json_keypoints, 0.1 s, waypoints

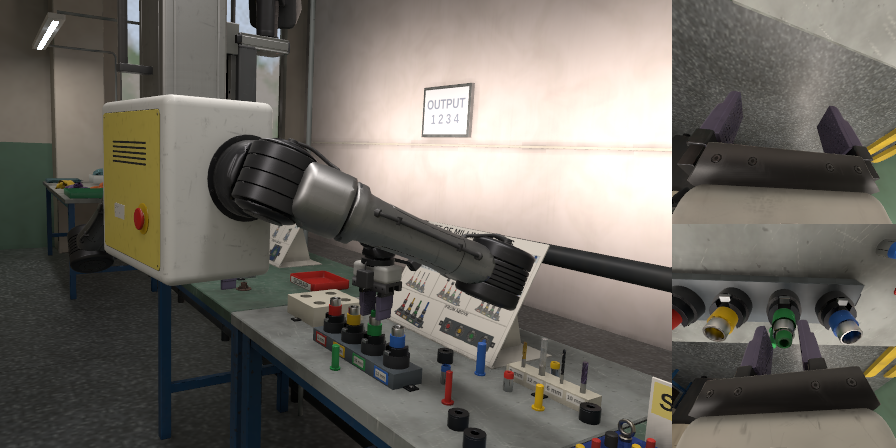R 406 -58 122, 0 0 -100, 9 -100 0, 34. L 257 369 118, 0 0 -100, 0 -100 0, 94. Base. Camera -395 -918 458, 62 78 -13, 78 -62 4
{"right": {"points": [405.9, -57.7, 241.6, 403.8, -30.9, 121.6, 408.8, -84.2, 121.5]}, "left": {"points": [256.6, 368.6, 238.0, 256.6, 311.6, 118.0, 256.6, 425.6, 118.0]}, "base": [0.0, 0.0, 0.000]}

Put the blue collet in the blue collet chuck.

{"right": {"points": [405.8, -58.2, 242.6, 403.9, -31.0, 122.8, 408.8, -84.3, 122.5]}, "left": {"points": [256.6, 368.7, 238.8, 256.5, 311.7, 118.8, 256.5, 425.7, 118.8]}, "base": [-0.1, -0.1, 0.000]}
